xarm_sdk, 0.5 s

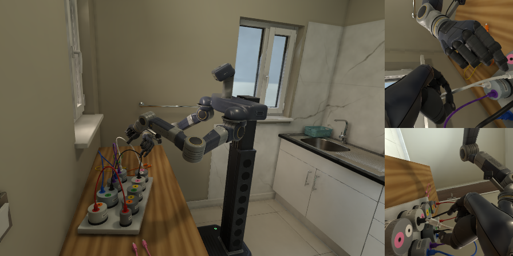R 526 -2 1013, 52 54 -67, -37 84 39, 25, tips 15 20 124, 15 76 126, 6 44 74, -10 41 66, -21 39 60. L 612 -6 1091, 63 -12 -76, 18 98 0, 0, tips 18 -38 107, 19 -52 109, 7 -45 63, -10 -43 56, -22 -42 51. Base. Camera 611 1181 1504, -29 -92 -26, -96 28 6
right.set_servo_cartesian([526.0, -2.4, 1013.0, 149.8, 39.4, -176.4])
right.set_gripper_position(222)
right.move_thumb(14.8, 19.7, 124.2)
right.move_index(14.5, 75.8, 125.8)
right.move_middle(6.3, 43.8, 74.5)
right.move_ring(-9.7, 40.5, 65.7)
right.move_little(-21.0, 38.9, 59.6)
left.set_servo_cartesian([611.6, -5.6, 1091.4, -179.7, 40.1, 169.6])
left.set_gripper_position(0)
left.move_thumb(17.8, -38.1, 106.7)
left.move_index(19.2, -51.6, 108.9)
left.move_middle(6.8, -45.1, 62.8)
left.move_ring(-10.0, -43.0, 56.0)
left.move_little(-21.8, -41.6, 50.8)
base.move(0.0, 0.0, 0.0)

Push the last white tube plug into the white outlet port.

right.set_servo_cartesian([549.6, 17.5, 997.7, 146.9, 40.7, -178.6])
right.set_gripper_position(224)
right.move_thumb(15.0, 19.5, 124.1)
right.move_index(14.3, 76.0, 125.8)
right.move_middle(6.3, 43.7, 74.6)
right.move_ring(-9.8, 40.6, 65.4)
right.move_little(-20.7, 38.8, 59.6)
left.set_servo_cartesian([611.6, -5.8, 1091.6, -179.7, 40.1, 169.6])
left.move_thumb(21.4, -63.7, 86.0)
left.move_index(25.1, -26.6, 85.1)
left.move_middle(6.8, -45.2, 62.7)
left.move_ring(-10.2, -43.2, 56.0)
left.move_little(-21.3, -41.4, 50.9)
